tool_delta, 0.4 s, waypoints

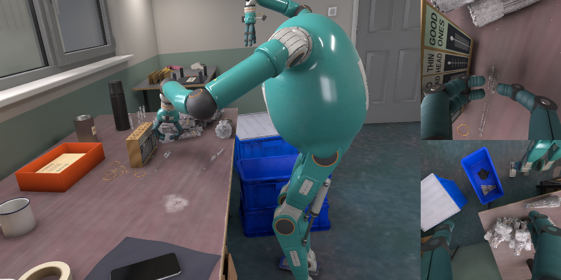R 209 132 1800, 0 100 0, -33 0 -95, 126, tips 0 -75 146, 12 74 147, -12 74 147. L -219 453 1270, -19 96 22, 98 19 2, 17, tips 0 18 129, 12 -17 131, -12 -16 131. Base. Camera 1273, -3 35 94, 100 8 0

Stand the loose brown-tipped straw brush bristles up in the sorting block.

R500500500 L483510532480479522499t500500500i500500500m500500500 B500500500
